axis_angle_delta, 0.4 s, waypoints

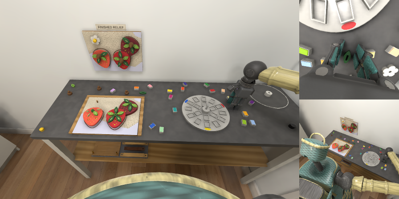R 594 -565 18, 0 0 -100, 94 -34 0, 37. Base. Head -8 46. Camera 130 -12 612, 69 -10 -72, -14 -99 0

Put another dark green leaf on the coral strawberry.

position: 0.0 0.0 0.0; rotation: -0.27 -0.01 -0.96 0.4; gripper: 1.4
base: 0.0 0.0 -0.1
head: -0.4 0.0
